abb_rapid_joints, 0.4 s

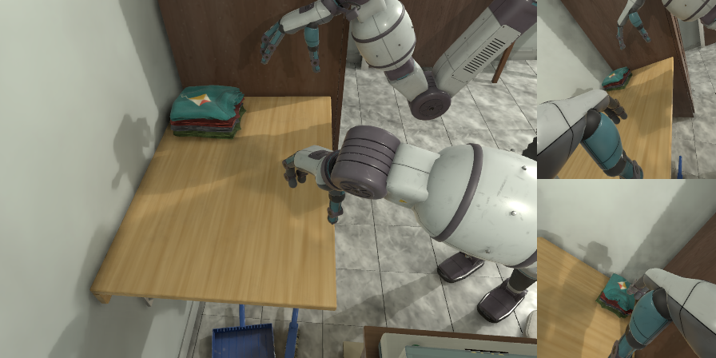R joints 41 17 27 127 -1 -101 10, 604 -537 1004, 16 -13 -98, 77 -60 21, 119, tips 22 -14 152, 30 129 154, 5 130 155. L joints 90 15 -67 75 87 -64 -39, 782 -157 923, 1 -8 -100, -5 99 -8, 97, tips 21 1 153, 30 -116 155, 6 -116 155. Torso joints 464. Base. Camera 1068 239 1491, -29 -63 -72, -87 49 -7
T_ROB_R: MoveAbsJ [40.7,16.8,26.7,127.3,-0.7,-100.8,10.0], vmax, fine, tool0;
T_ROB_R: g_MoveTo 119.0;
T_ROB_R: Set_thumb [21.6,-13.7,151.8];
T_ROB_R: Set_index [30.0,129.3,153.6];
T_ROB_R: Set_middle [5.4,129.7,154.8];
T_ROB_L: MoveAbsJ [90.5,15.3,-66.6,74.5,87.3,-64.0,-38.8], vmax, fine, tool0;
T_ROB_L: g_MoveTo 96.6;
T_ROB_L: Set_thumb [20.8,0.6,153.4];
T_ROB_L: Set_index [29.8,-116.4,154.6];
T_ROB_L: Set_middle [5.6,-116.5,154.6];
Set_torso [463.7];
Set_base [0.0,0.0,0.0];

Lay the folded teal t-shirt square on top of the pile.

Stop;
